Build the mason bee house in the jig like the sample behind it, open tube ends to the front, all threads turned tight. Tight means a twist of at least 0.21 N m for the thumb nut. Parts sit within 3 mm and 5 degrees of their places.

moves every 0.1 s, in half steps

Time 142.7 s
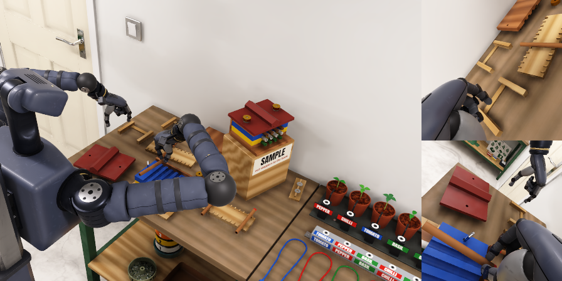C537 R478760559500600500423500564000t515536624i516557625m506545565r490542558l478541553e523709471 L428765619500600500414500449048t515496624i515411625m507456574r490460566l479461560e326716604

R486532497500480500500
R494518498
R498506499501498498500
hold
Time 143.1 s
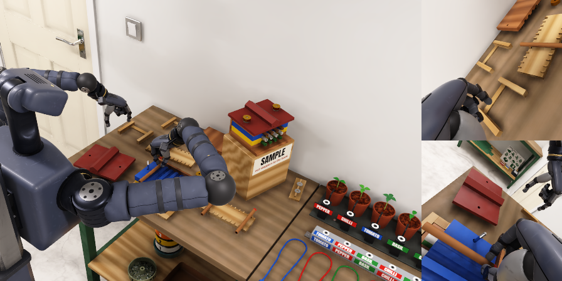C537 R476765558500600500418500557000t515536624i516557625m506545565r490542558l478541553e523711473 L428765619500600500414500449048t515496624i515411625m507456574r490460566l479461560e326716604

R500498500500500500500
hold
hold
R503504503
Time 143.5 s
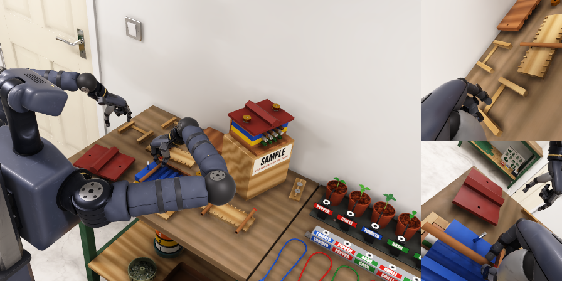C537 R476764558500600500418500557000t515536624i516557625m506545565r490542558l478541553e523710473 L428765619500600500414500449048t515496624i515411625m507456574r490460566l479461560e326716604

R504508506499502502500
R504510508
R504510506498502499500
R503510503
